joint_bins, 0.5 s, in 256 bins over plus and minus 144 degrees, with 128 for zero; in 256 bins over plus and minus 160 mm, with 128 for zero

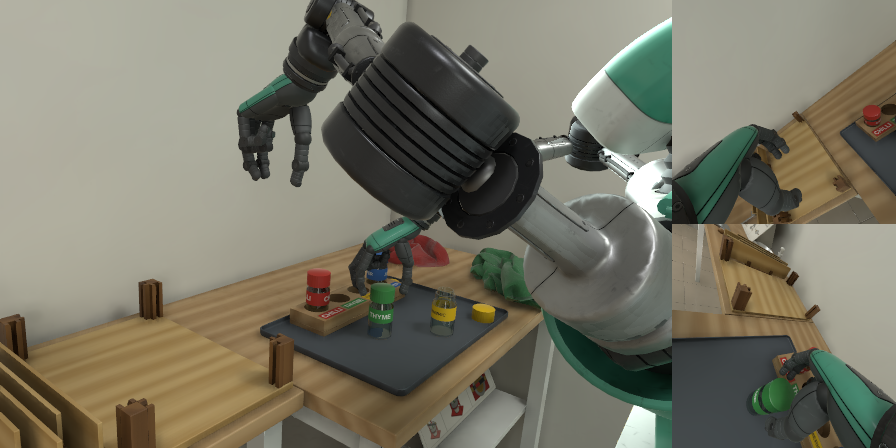R joints 128 44 -121 113 -91 40 -151, 504 -64 100, -1 -2 -100, 74 67 -2, 62, tips 15 8 124, 24 85 125, 7 85 125, -10 40 66, -22 39 59. L joints 151 54 -112 102 97 -79 45, 514 216 338, 0 1 -100, -100 1 0, 52, tips 15 -13 125, 24 -80 125, 6 -80 125, -10 -41 66, -21 -39 59. Torso joints 227. Base. Camera 7 745 449, 59 -77 -24, -79 -62 5

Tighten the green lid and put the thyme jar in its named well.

128 128 128 128 129 128 125 157 128 130 128 128 125 127 128 126 128 128 128 128 128 128 128 128 128 128 128 128 128 128 138 128 128 128 128 128 128 128 128 128 128 128 128 128 128 128 128 128 128 128
